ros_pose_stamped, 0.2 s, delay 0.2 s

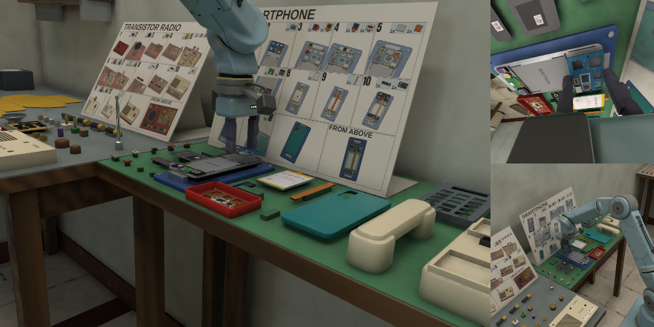R 608 -92 47, 0 -1 -100, 100 0 0, 43. Camera 104 -597 222, 70 66 -28, 69 -72 4
pose: {position: {x: 0.6082, y: -0.0918, z: 0.0473}, orientation: {x: 0.707, y: 0.707, z: -0.003, w: 0.001}}
gripper: {position: 0.0426}

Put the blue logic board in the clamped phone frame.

pose: {position: {x: 0.6075, y: -0.0926, z: 0.0389}, orientation: {x: 0.707, y: 0.707, z: -0.003, w: 0.001}}
gripper: {position: 0.0334}
